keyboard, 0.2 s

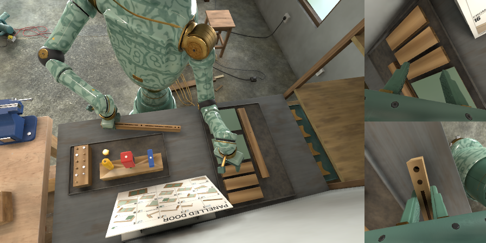R -247 916 394, 0 100 -1, 1 1 100, 20. L 309 824 184, 38 89 -24, -72 45 53, 57. Base. Camera 961, 10 90 43, 99 -11 0

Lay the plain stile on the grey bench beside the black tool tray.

R> x20 L> d40 f22 w6 i9 e12 j2
